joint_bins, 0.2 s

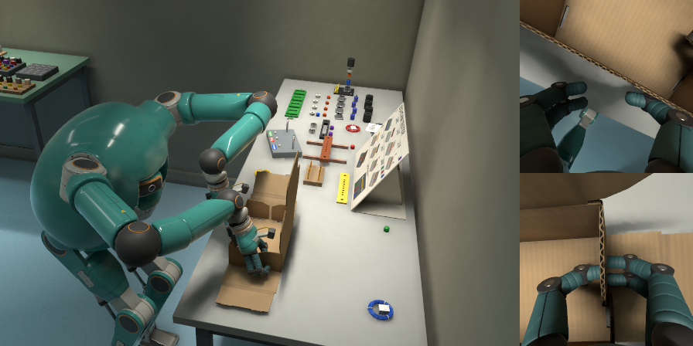R joints 111 63 -82 116 -117 72 -13, 558 -115 5, 44 6 -89, 12 -99 -1, 0, tips 0 -9 128, 12 7 131, -12 7 125. L joints 129 36 -84 113 -89 88 47, 408 -20 43, 17 11 -98, 54 -84 0, 48, tips 0 33 130, 12 -32 131, -12 -32 131. Torso joints 351. Base. Camera 844 -1061 943, -27 80 -53, 94 34 3

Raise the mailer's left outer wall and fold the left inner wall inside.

122 133 128 140 103 123 140 1 128 128 128 128 128 128 128 128 128 128 128 128 128 128 128 128 102 128 128 128 128 128 128 128 128 128 128 128 128 128
